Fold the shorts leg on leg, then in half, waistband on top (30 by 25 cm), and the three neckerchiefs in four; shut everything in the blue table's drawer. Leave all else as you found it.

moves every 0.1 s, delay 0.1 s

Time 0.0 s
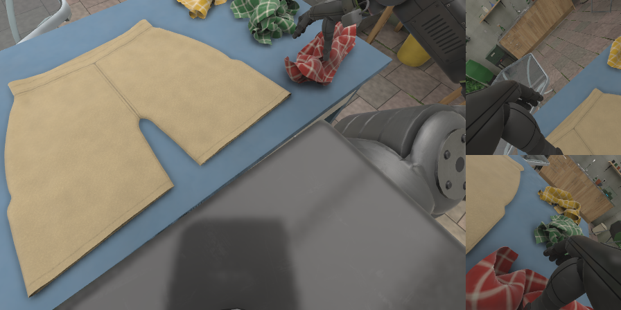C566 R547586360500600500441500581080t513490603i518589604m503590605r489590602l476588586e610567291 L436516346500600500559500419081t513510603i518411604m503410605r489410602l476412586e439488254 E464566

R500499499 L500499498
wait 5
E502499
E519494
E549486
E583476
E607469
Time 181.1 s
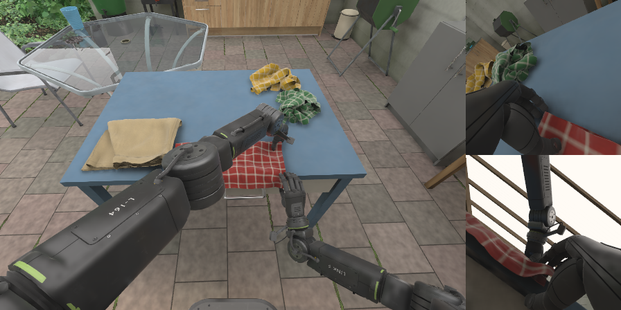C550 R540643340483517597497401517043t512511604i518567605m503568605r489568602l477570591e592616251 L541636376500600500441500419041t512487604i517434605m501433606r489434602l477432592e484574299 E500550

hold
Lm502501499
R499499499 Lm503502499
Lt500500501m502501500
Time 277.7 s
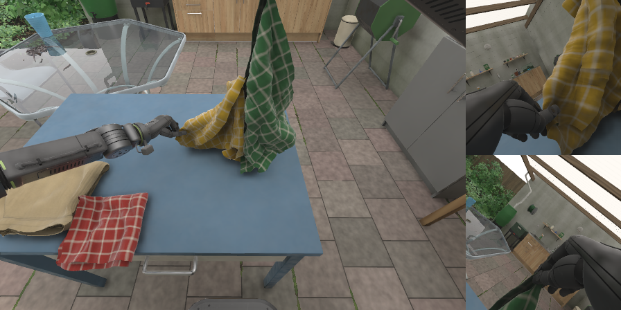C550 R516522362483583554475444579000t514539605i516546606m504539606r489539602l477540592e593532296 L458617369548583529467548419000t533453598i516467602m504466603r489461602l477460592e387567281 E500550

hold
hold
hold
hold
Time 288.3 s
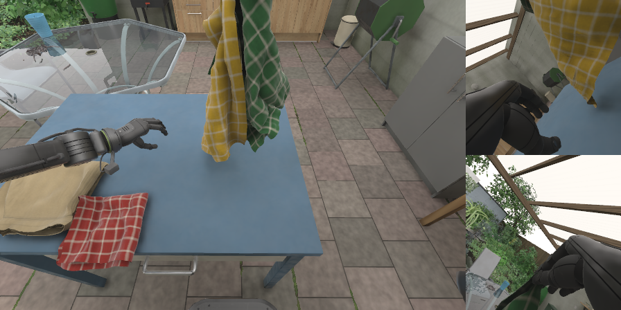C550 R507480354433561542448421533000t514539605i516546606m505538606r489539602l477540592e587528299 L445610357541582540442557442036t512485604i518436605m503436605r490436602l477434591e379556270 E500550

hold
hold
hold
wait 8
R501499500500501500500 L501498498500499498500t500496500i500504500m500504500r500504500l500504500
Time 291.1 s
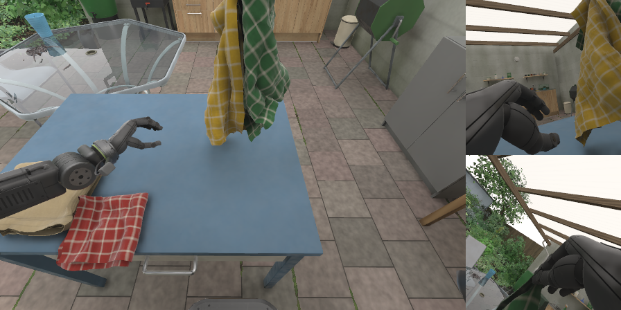C550 R508480365441561553454421541000t515539605i516546606m505538606r489539602l477540592e584526299 L449599350575552541501561420028t513481605i518440605m503440606r490440602l477438591e375566258 E500550

R502499510501505500500 L506489491492493480500
R502499510501505500500 L506489492492496480500
R503499509501505500500 L506489492491499480500
R503499509500505500500 L507489492491500481500
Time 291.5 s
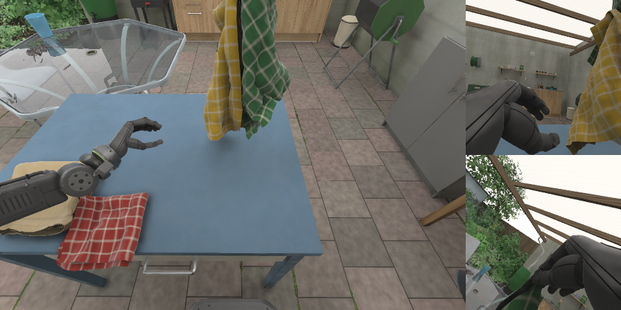C550 R509480369444561556457421543000t515539605i516546606m505538606r489539602l477540592e583525300 L451595348583538541519550416028t513481605i518440605m503440606r490440602l477438591e375567256 E500550

R502499509500506500500 L508490491490501481500
R502499509500506500500 L508490491491501481500
R502499509500505500500 L508490491491501481500
R502499509500505500500 L508490492491501482500
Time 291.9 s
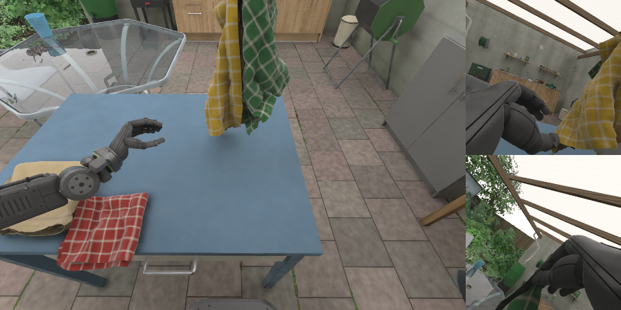C550 R509480373448561559459421546000t515539605i516546606m505538606r489539602l477540592e581524300 L453592345590523537527536411028t513481605i518440605m503440606r490440602l477438591e375567256 E500550

R502499509500505500500 L509491492491501482500e500499502
R502499509500505500500 L509491492491501483500
R502499508500505501500 L509491492492500483500
R502500507500504500500 L509492492492500484500
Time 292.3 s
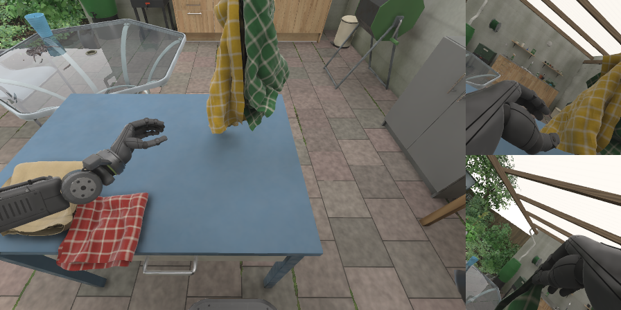C550 R510480376451562562462421548000t515539605i516546606m505538606r489539602l477540592e579523300 L456588342594509534532520407028t513481605i518440605m503440606r490440602l477438591e375567256 E500550

R502500507501504500500 L509492492493501485500
R503499507500504500500 L509493493493501486500
R503499507500504500500 L509493493493501486500
R502499505500503500500 L508494494494500487500
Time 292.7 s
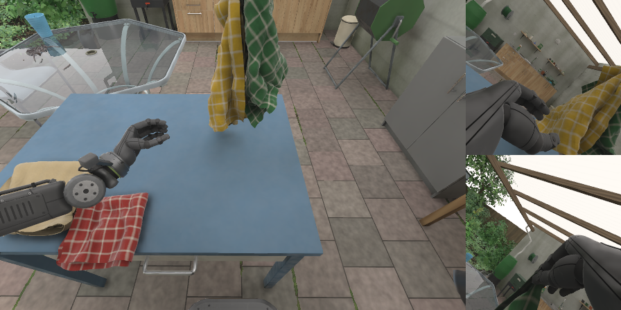C550 R510480379454561564464421550000t515539605i516546606m505538606r489539602l477540592e578522301 L459586340594495534534506406028t513481605i518440605m503440606r490440602l477438591e375568256 E500550

R502500505500503500500 L507494494494501488500
R501499504501503500500 L507494495495501490500
R501499503 L506495495496501492500
R501499501500502500500 L505496496497500494500
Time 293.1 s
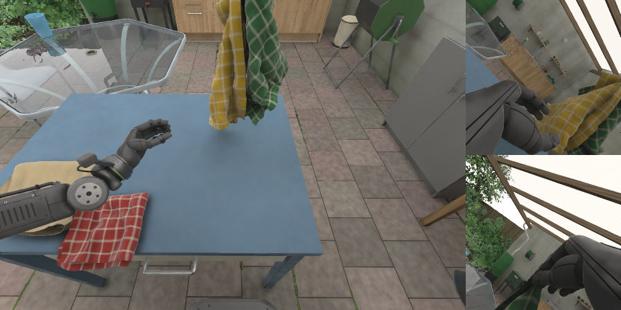C550 R511480381456561566465421551000t515539605i516546606m505538606r489539602l477540592e577522301 L461584339593486534533496406028t513481605i518440605m503440606r490440602l477438591e375568257 E500550

L503498497
R502499499 L502499498500500499500
L501499499
hold
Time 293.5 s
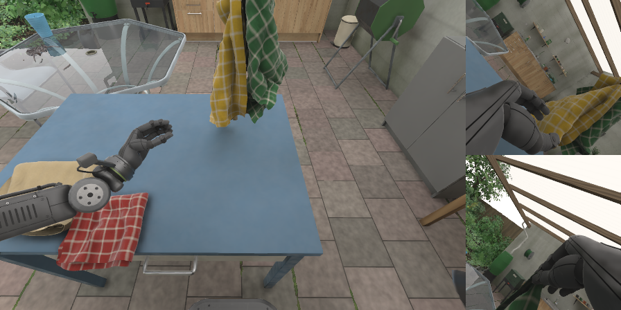C550 R511480382457562566466421551000t515539605i515546606m505538606r489539602l477540592e576522301 L461583338593484534533494406028t513481605i518440605m503440606r490440602l477438591e375569257 E500550

hold
hold
hold
hold
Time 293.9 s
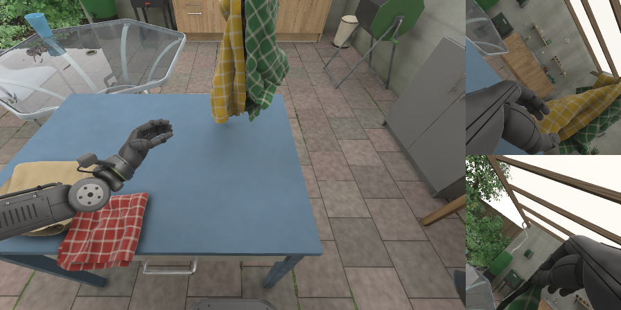C550 R511480382457562566466421551000t515539605i515546606m505538606r489539602l477540592e576521301 L461583338593484534533494406028t513481605i518440605m503440606r490440602l477438591e375569257 E500550

hold
hold
hold
hold
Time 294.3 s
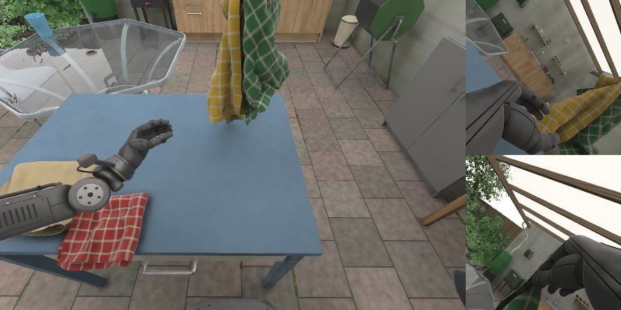C550 R511480382457562566466421551000t515539605i515546606m505538606r489539602l477540592e576521301 L461583338593484534533494406028t513481605i518440605m503440606r490440602l477438591e375569257 E500550

hold
hold
hold
hold
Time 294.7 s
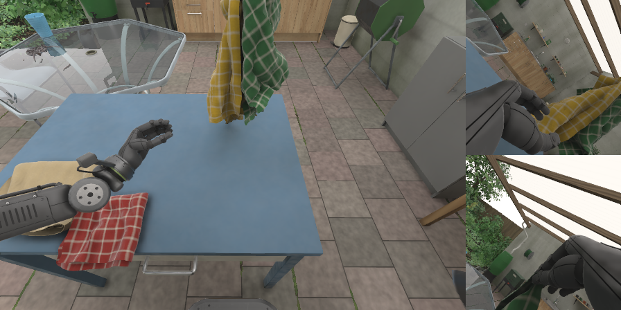C550 R511480382457562566466421551000t515539605i515546606m505538606r489539602l477540592e576521301 L461583338593484534533494406028t513481605i518440605m503440606r490440602l477438591e375569257 E500550

hold
hold
hold
hold
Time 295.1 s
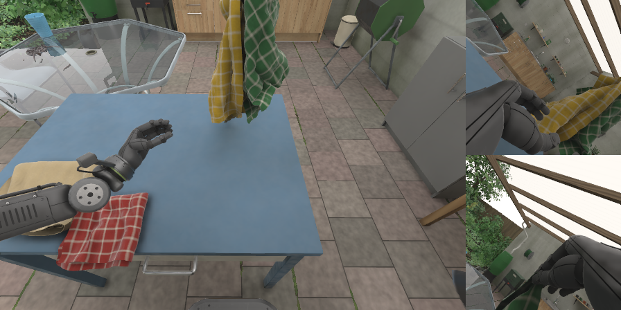C550 R511480382457562566466421551000t515539605i515546606m505538606r489539602l477540592e576521301 L461583338593484534533494406028t513481605i518440605m503440606r490440602l477438591e375569257 E500550

hold
hold
hold
R501499498500502501500 L503500499501498501500
R500499497501504501500e502496498 L505502499502496503500
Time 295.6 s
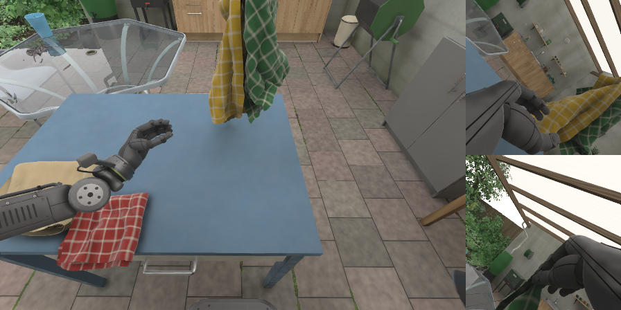C550 R511480382457562566466421552000t515539605i515546606m505538606r489539602l477540592e577521301 L461583338593484534534494406028t513481605i518440605m503440606r490440602l477438591e375569257 E500550

R499499496501506500500 L508503500503494504500
R499499496501508500500 L509504500504493505500
R499500496500509500500 L510505500504493506500
R499500496500510500500 L511506500505492507500
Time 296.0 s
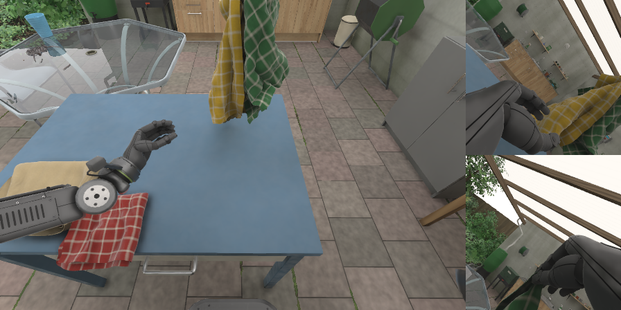C550 R510480381462561570471421553000t515539605i515546606m505538606r489539602l477540592e577520300 L464585339591487540540500409028t513481605i518440605m503440606r490440602l477438591e377571259 E500550

R499499496500511500500 L513506501505491508500
R498499495501512500500 L514507501506490508500
R498499495501513500500 L515507501506489508500
R498499495501514500500 L515508500506489508500
